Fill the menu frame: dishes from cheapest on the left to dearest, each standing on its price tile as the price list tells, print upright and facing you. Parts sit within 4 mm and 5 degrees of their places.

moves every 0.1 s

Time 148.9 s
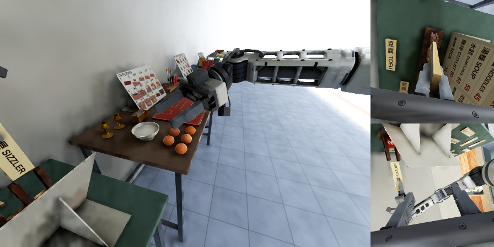C531 R486538321422537450554500416066e589514307 L385554322500600500595500470010e378516252

L499509500
L499511500
L500516500
L500523500
L500533500
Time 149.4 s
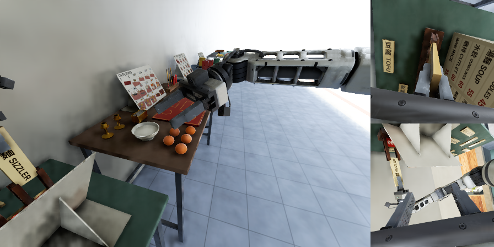C531 R486538321422537450554500416066e589514307 L385563322500600499595500470010e377520252

L500538500
L500532500
L500521500
L500510500
hold
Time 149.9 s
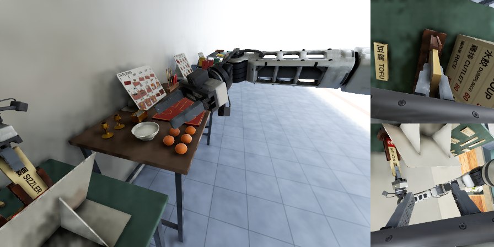C531 R486538321422537450554500416066e589514307 L385577322500600500595500470010e375525251

hold
hold
L500500500500500500520
hold
hold
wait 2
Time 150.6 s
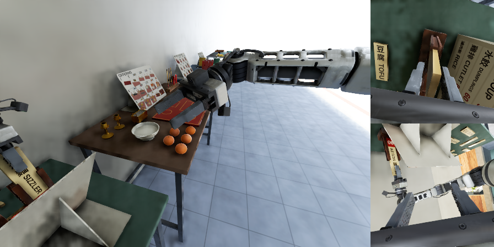C531 R486538321422537450554500416066e589514307 L385577322500600500595500470030e375525251

hold
L500483500500500500536
L500465500500499500500
L500453500500494500500
L497451499500486500500e506480502
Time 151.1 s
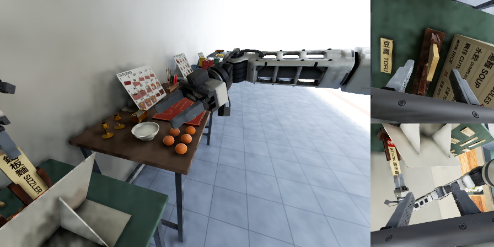C531 R486538321422537450554500416066e589514307 L384561322500600500597500476066e377521252

L488461496502471499500e502485494
L478476491503457499500e498491489
L471490488503451498500
L468498487502450497500
L466506486502450496500
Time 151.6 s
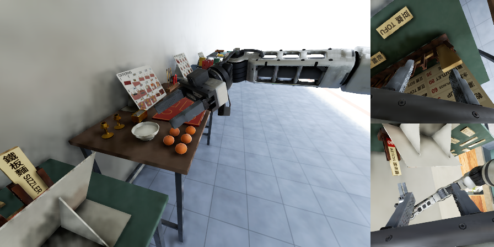C531 R486537321422537450554500416066e589514307 L371552317502600505583496556066e375517246

L465512485502451496500
L464518485502451496500
L464521485502452496500
L464526485502453495500
L465530486501453494500
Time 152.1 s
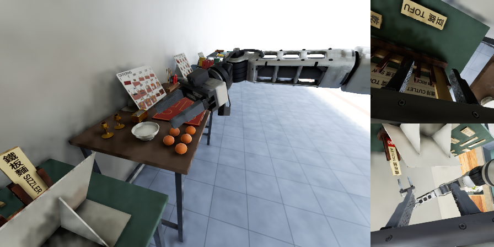C531 R486537321422537450554500416066e589514307 L351564308504599512505488599066e371524236

L466534486501454494500e496510488
L468538487501455494500e497510488
L470543487501457493500e498512490
L472548488501459493500
L476552490501462493500
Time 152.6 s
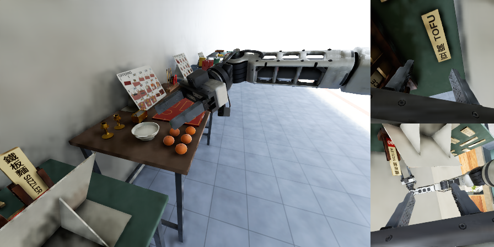C531 R486538321422537450554500416066e589514307 L334588301505598517429492570066e370531231

L480555492501465494500
L485557494501470495500
L490554496500475495500
L494545498500483496500
L498533499500490498500
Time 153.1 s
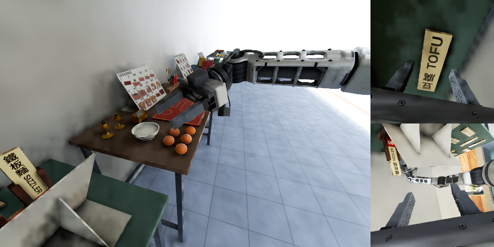C531 R486538321422537450554500416066e589514307 L328616299506598519405500530066e370539236

L500517500
L500505501501499500500
hold
hold
L500508501
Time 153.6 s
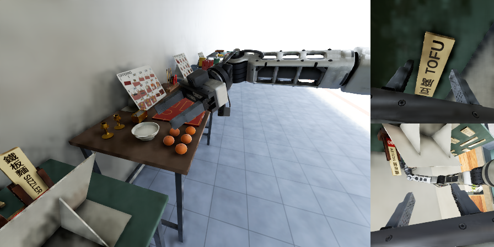C531 R486538321422537450554500416066e589514307 L328619299506598520404500528066e370541237

L500516501
L500515501499500500500
L500509500
L500504500
L500502500
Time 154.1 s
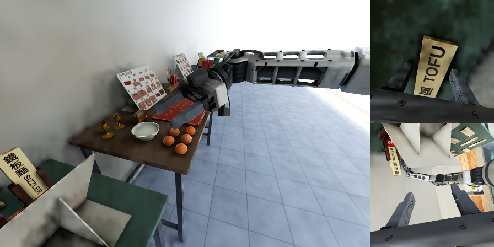C531 R486538321422537450554500416066e589514307 L328625299506598520404500528066e371544240

hold
L500500500
L500500500500500500470
L500500500
hold
hold
